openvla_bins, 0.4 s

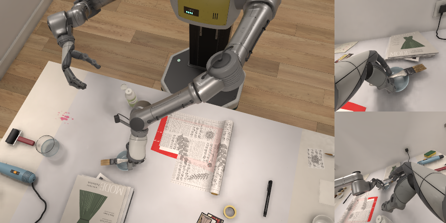R -293 -138 1081, 81 56 20, -47 81 -34, 79, tips 11 4 134, 25 99 136, 7 99 135, -12 99 131. L -155 196 1149, -30 47 83, -12 -88 46, 3, tips 17 -36 122, 19 -64 124, 7 -47 71, -11 -45 63. Camera 1142, -7 -42 -90

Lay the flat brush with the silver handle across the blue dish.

128 128 128 128 128 128 194 128 128 128 128 128 128 128 128 128 128 128 128 128 127 125 128 128 128 24 128 128 128 128 127 128 127 128 132 128 129 132
